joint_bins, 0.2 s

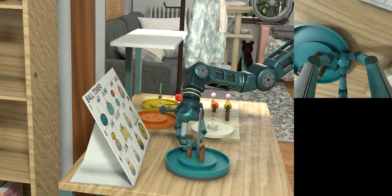R joints -33 49 54 29 -76 133, 550 365 50, 0 0 -100, -19 -98 0, 31, tips 0 -23 153, 21 12 152, -20 12 152. Torso joints 595. Base. Camera 431 1729 585, 18 -95 -27, -98 -20 3

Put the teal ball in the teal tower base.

128 128 126 128 130 127 28 128 128 128 128 128 128 128 128 128 128 128 128 128
